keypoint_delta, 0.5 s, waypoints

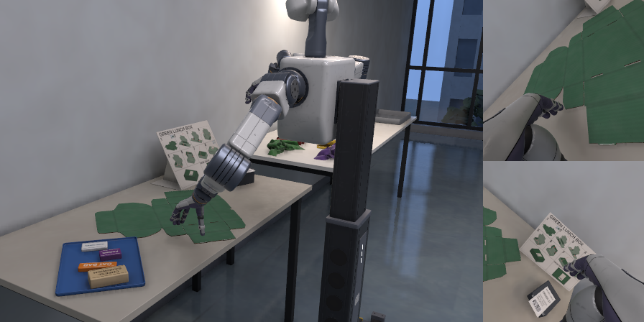R 89 299 2126, -1 100 1, -90 -1 43, 96, tips 15 -12 123, 21 106 124, 4 106 125, -13 107 122, -28 104 102. L -157 660 1538, -4 100 4, 71 5 -70, 96, tips 15 12 123, 21 -106 124, 4 -106 125, -13 -107 122, -28 -104 102. Base. Camera 1509, 1 26 97, 100 -3 0

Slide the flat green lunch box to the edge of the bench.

R377638435498502511491497492t500500500 L500500500500500500500500500 B500500500
